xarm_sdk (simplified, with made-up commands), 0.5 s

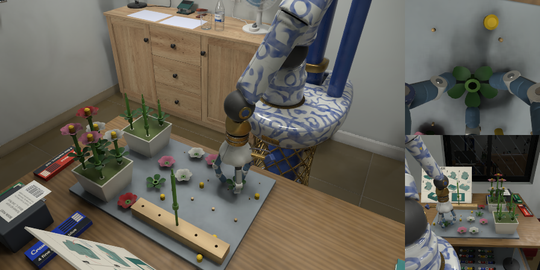R 417 10 813, 0 0 -100, 93 -36 0, 44, tips 0 -30 147, 26 15 147, -26 15 147. Base. Camera 968 263 1426, -67 -44 -60, -54 84 -1
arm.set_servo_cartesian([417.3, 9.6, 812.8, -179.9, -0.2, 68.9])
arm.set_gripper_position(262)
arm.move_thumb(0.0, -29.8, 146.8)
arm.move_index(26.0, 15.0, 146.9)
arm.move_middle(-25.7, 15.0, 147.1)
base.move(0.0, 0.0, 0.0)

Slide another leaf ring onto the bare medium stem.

arm.set_servo_cartesian([419.2, -1.6, 858.0, -179.9, -0.2, 70.9])
arm.set_gripper_position(173)
arm.move_thumb(0.0, -27.8, 145.9)
arm.move_index(23.8, 13.9, 145.4)
arm.move_middle(-22.7, 13.8, 145.8)
